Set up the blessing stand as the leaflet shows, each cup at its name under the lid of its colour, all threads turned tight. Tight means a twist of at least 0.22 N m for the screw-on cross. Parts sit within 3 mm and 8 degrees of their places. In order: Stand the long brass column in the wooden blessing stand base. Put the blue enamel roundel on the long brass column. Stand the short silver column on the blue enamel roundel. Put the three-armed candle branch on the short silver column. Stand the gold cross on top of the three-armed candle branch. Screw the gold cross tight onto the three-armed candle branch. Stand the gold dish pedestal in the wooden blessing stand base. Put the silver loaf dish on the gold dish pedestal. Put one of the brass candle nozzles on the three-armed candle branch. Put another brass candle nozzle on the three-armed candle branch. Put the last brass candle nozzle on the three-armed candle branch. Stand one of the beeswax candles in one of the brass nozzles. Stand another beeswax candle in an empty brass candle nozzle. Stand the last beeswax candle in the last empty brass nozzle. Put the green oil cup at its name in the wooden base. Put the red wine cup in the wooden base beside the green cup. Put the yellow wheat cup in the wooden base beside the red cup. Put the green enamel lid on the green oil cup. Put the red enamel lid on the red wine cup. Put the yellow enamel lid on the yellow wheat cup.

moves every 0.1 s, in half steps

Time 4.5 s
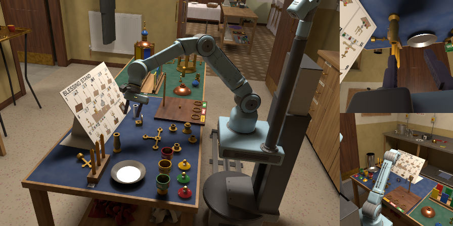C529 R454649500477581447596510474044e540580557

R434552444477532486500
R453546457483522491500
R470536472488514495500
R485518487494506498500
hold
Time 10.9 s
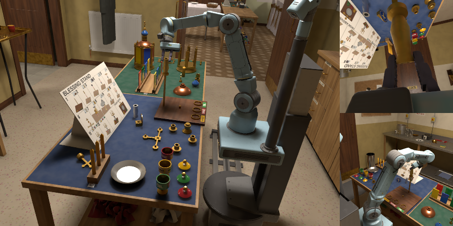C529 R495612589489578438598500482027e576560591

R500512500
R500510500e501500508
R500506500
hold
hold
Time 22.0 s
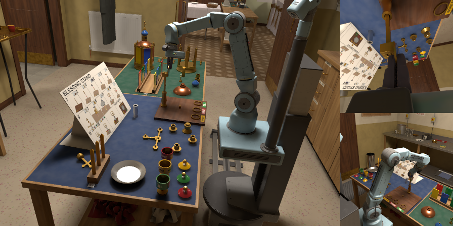C529 R503625594492591459598500481002e580557584

hold
R500498500498500500500
hold
hold
R500516498
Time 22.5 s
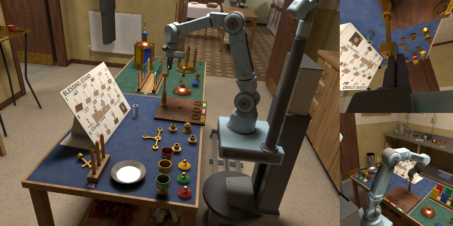C529 R503625594492591459598499481002e580557584

R500536500
R500556500e487506515
R500566500e483508519
R500572500e479512517
R500568500e477512515
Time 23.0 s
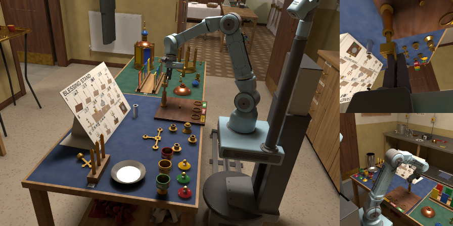C529 R503642594493591459598499481002e576559588

R500554500
R500536500
R500520498
hold
hold
R500500500
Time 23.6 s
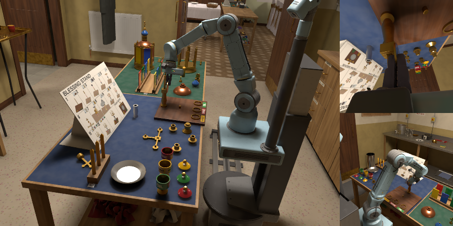C529 R503649594492591459598499481002e573561589

hold
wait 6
R500500500500500500537
hold
hold
hold
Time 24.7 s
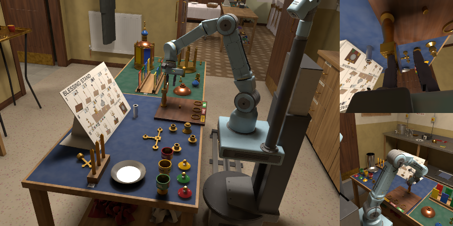C529 R503649594492591459598499481034e573561589

hold
hold
hold
R498490506
R497474514
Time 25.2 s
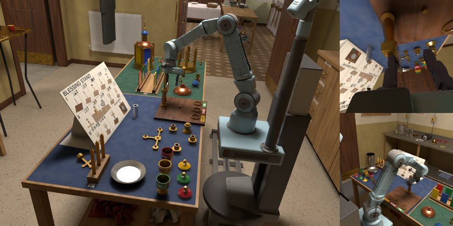C529 R503647595493591459598499481043e573561590

R509460513502496502500
R528452502504492502500
R540454467508484505500
R543466425513474509500
R523484399517464511500
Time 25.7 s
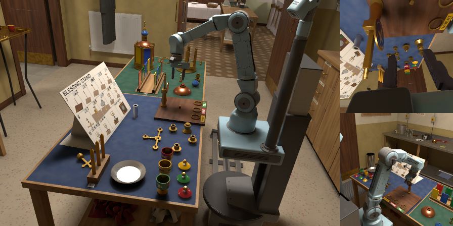C529 R511637585493594465600506497043e584555582

R487502393519460511500
R448524404521456509500
R423538417521452509500
R406548442522452507500
R395554457522450507500
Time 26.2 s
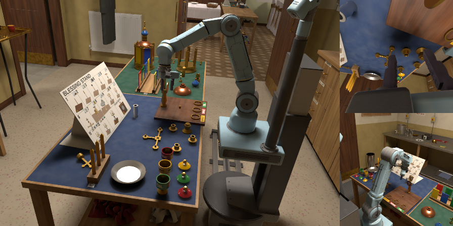C529 R493645563497598482590510541043e572559577

R392556473520452505500
R387558485520454503500
R392556495518460501500
R396554501514464501500
R415544506510474501500
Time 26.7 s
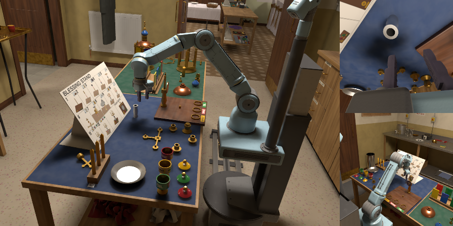C529 R465660560500600497567502574043e542577574

R437534508508484501500
R462520505506492500500
R484508505
hold
hold
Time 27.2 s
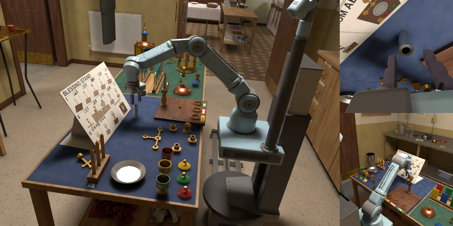C529 R458664561500600501563499578043e534586573

R500502500
R500518500
R502534502
R504536506e493510514
R506530506
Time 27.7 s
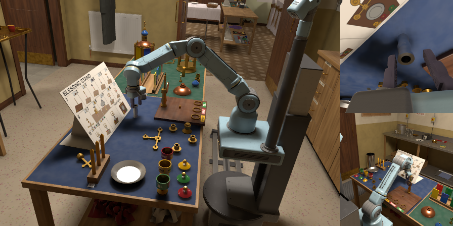C529 R458670562500600501563499578043e533587574

R504518504
hold
hold
hold
R498498500500500500474
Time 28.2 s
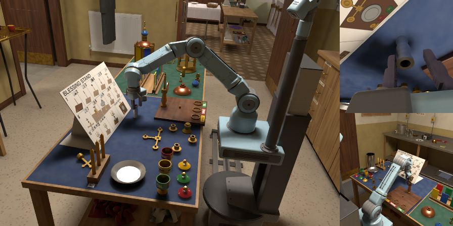C529 R459672562500600501563499578042e532588575

hold
R500500500
hold
hold
hold
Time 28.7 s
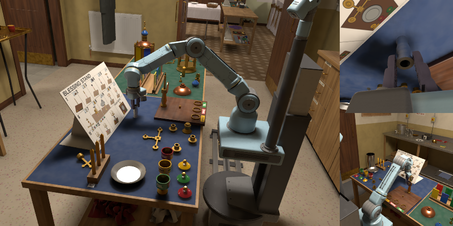C529 R458671562500600501563499578026e532588575

R502498500
R506480500
R514456505500498500500
R529428512500492500500
R545408521500486500500
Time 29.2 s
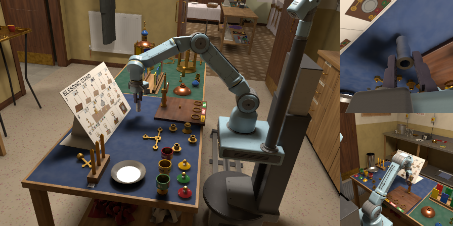C529 R463660564500600501560499580026e537582575

R554396528500480500500
R558392530500476500500
R562392534500472500500
R563392540500470498500
R565394542500470498500
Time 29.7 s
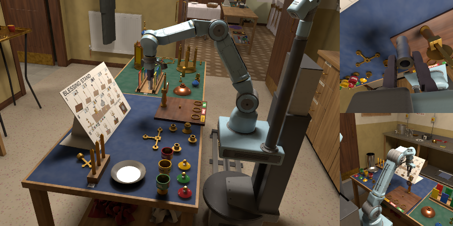C529 R479631573500600501539500592026e558566579

R565400544500472500500
R571410551500474500500
R569430551500478498500
R555460546500484498500
R540488537500490500500
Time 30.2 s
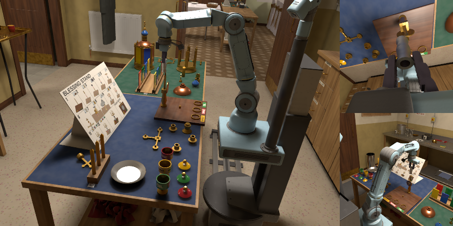C529 R496613586500600500520500598026e577557579

R521504521500494498500
hold
hold
hold
hold
R498504500
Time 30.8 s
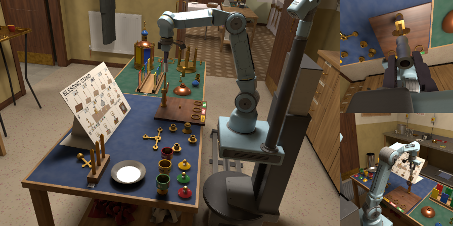C529 R498613587500600500519500598026e579557579

R498508500500500502500
R498510500
R500508500
R500510502
R500512500
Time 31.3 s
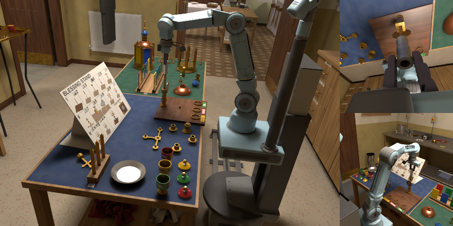C529 R497616587500600500519500598026e579557579

R500512500
R500510500
R500510500
R500510500
R500510500
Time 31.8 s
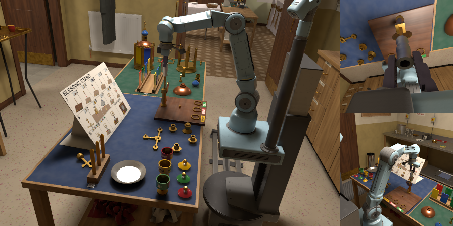C529 R497620587500600500519500598026e578557580

R500508500
hold
hold
hold
R500512500
R500528500
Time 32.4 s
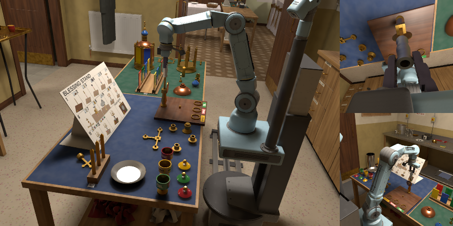C529 R497621587499600500519500598026e578557580

R500544500
R500554500
R500556500
R500554500e487506513
R502542500
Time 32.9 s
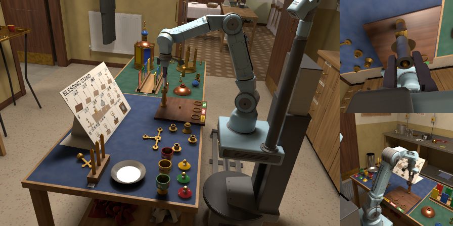C529 R497636587500600500519500598026e575558582

R502528500
R500514500
hold
hold
hold
R500502500500500500518
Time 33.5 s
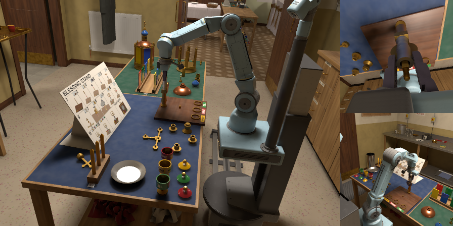C529 R497639587500600500519500598026e574559583

hold
hold
hold
hold
hold
R500490498
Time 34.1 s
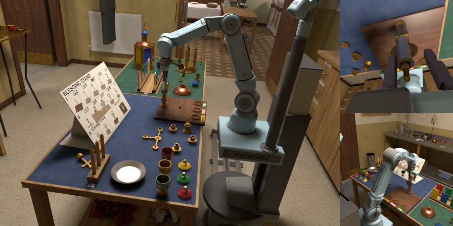C529 R497640587500600500519500598044e574559583

R500470494
R511460481500506500500
R531462462500516500500
R539480432500532500500
R530508404500548500500
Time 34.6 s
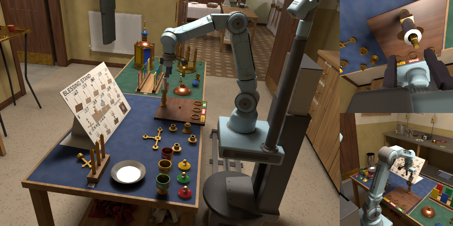C529 R503632579499600500531500595044e581556577

R511534392500556500500
R497546396500558500500
R484552407500558500500
R476556410498562500500
R472558412498564500500
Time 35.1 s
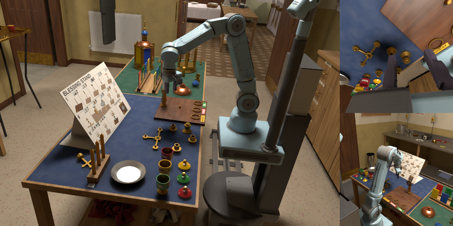C529 R502642554499600501572500569044e574558570

R468564412500566500500
R466566414500564500500
R464572411498564500500
R462574411498562500500
R463576415500554502500
